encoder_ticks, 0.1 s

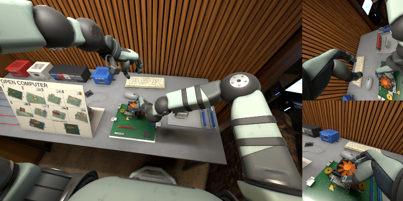R joints 102 3 60 107 31 44 17, 462 145 106, 5 64 -77, 100 -4 3, 37, tips 13 5 105, 12 71 105, 5 38 53, -9 36 47. L joints 170 23 23 118 11 -23 -35, 464 121 342, 4 0 -100, -78 63 -4, 32, tips 13 -17 104, 20 -62 105, 5 -62 105, -8 -34 55. Torso joints 728. Base. Head 7 54. Camera 126 11 651, 58 7 -81, 12 -99 0
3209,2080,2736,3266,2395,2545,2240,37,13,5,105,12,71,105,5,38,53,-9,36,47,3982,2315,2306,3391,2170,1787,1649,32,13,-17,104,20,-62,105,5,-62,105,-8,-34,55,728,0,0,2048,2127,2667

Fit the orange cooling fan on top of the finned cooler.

3197,2059,2732,3252,2384,2546,2231,22,13,36,100,16,41,98,5,38,52,-9,36,46,3981,2315,2306,3391,2170,1787,1650,32,13,-17,104,20,-62,105,4,-62,105,-8,-34,55,727,0,0,2048,2127,2666
